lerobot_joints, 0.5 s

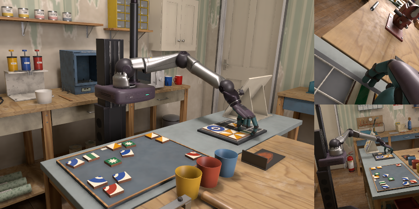R joints -62 81 -67 72 -98 -32 171, 678 293 891, 4 3 -100, 100 -2 4, 55, tips 15 11 124, 24 81 125, 6 82 126, -10 41 66, -21 39 60. Torso joints 738. Base. Camera 1239 -850 1311, -71 66 -24, 68 73 3
{"j1.pos": -61.7, "j2.pos": 81.2, "j3.pos": -66.8, "j4.pos": 72.0, "j5.pos": -97.8, "j6.pos": -32.3, "j7.pos": 170.6, "grip.pos": 58, "thumb_x.pos": 15.2, "thumb_y.pos": 11.3, "thumb_z.pos": 124.2, "index_x.pos": 23.9, "index_y.pos": 81.4, "index_z.pos": 125.3, "middle_x.pos": 6.5, "middle_y.pos": 82.0, "middle_z.pos": 125.6, "ring_x.pos": -9.8, "ring_y.pos": 40.8, "ring_z.pos": 66.0, "little_x.pos": -21.0, "little_y.pos": 38.6, "little_z.pos": 59.5, "t1.pos": 738.1, "forward.pos": 0.0, "left.pos": 0.0, "turn_left.pos": 0.0}

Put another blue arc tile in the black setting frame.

{"j1.pos": -59.2, "j2.pos": 73.3, "j3.pos": -64.7, "j4.pos": 81.8, "j5.pos": -92.1, "j6.pos": -31.9, "j7.pos": 154.1, "grip.pos": 58, "thumb_x.pos": 15.3, "thumb_y.pos": 11.5, "thumb_z.pos": 124.3, "index_x.pos": 23.9, "index_y.pos": 82.0, "index_z.pos": 125.2, "middle_x.pos": 6.4, "middle_y.pos": 82.2, "middle_z.pos": 125.6, "ring_x.pos": -9.8, "ring_y.pos": 40.8, "ring_z.pos": 65.7, "little_x.pos": -20.7, "little_y.pos": 38.6, "little_z.pos": 59.6, "t1.pos": 738.1, "forward.pos": 0.0, "left.pos": 0.0, "turn_left.pos": 0.0}
